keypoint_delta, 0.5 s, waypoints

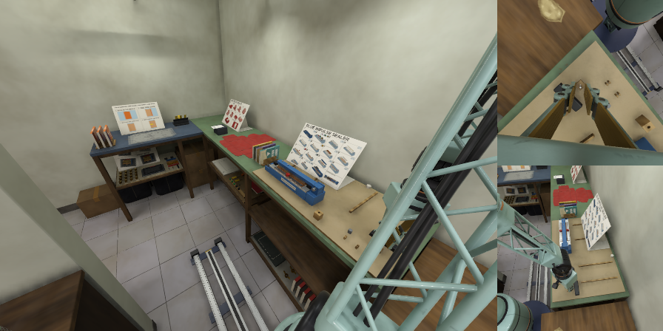R 516 575 387, 0 100 0, -95 0 31, 23. Base. Camera 648, 0 53 85, 100 0 0

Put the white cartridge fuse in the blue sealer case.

R499519500500500500500500501 B500500500
